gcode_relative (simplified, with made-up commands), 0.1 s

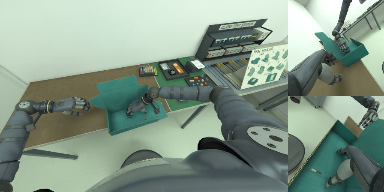R 409 -49 816, 1 3 -100, -1 100 3, 96, tips 14 -14 122, 21 104 125, 5 104 124, -13 107 122, -28 105 102. L 457 251 919, 2 -48 -88, -4 88 -48, 41, tips 15 -18 124, 20 -75 125, 4 -75 126, -13 -76 121, -28 -81 109. Base. Head -15 54. Camera 118 -19 1427, 57 -15 -81, -26 -97 0

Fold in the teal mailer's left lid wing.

T1 G91 G1 X0.0 Y0.0 Z0.0 A0.0 B0.0 C0.0 S95.6
T1 M100 (thumb) 0.3 1.0 -0.1
T2 G91 G1 X6.6 Y-12.1 Z-0.6 A-1.0 B0.0 C0.0 S41.7
